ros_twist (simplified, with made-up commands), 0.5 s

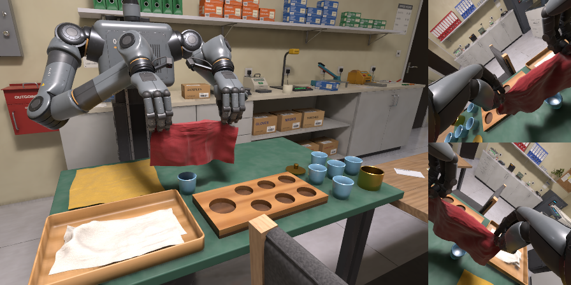R 562 -22 212, 11 6 -99, 99 5 11, 0, tips 18 42 121, 24 56 124, 6 57 123, -13 54 121. L 564 152 210, 11 -5 -99, -99 6 -11, 0, tips 18 -43 121, 24 -57 124, 6 -56 123, -13 -54 121. Base. Camera 1167 -159 381, -86 39 -34, 42 91 1

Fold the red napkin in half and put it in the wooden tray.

right_twist: {linear: {x: 0.104, y: -0.133, z: 0.003}, angular: {x: 0.01, y: -0.11, z: 0.01}}
right_gripper: {position: 0.000}
right_thumb: {thumb_x: 0.000, thumb_y: 0.000, thumb_z: 0.000}
right_index: {index_x: 0.000, index_y: 0.000, index_z: 0.000}
right_middle: {middle_x: 0.000, middle_y: 0.000, middle_z: 0.000}
right_ring: {ring_x: 0.000, ring_y: 0.000, ring_z: 0.000}
left_twist: {linear: {x: 0.102, y: -0.133, z: 0.001}, angular: {x: -0.01, y: -0.11, z: 0.01}}
left_gripper: {position: 0.001}
left_thumb: {thumb_x: 0.000, thumb_y: 0.000, thumb_z: 0.000}
left_index: {index_x: 0.000, index_y: 0.000, index_z: 0.000}
left_middle: {middle_x: 0.000, middle_y: 0.000, middle_z: 0.000}
left_ring: {ring_x: 0.000, ring_y: 0.000, ring_z: 0.000}
cmd_vel: {linear: {x: 0.000, y: 0.000}, angular: {z: 0.000}}
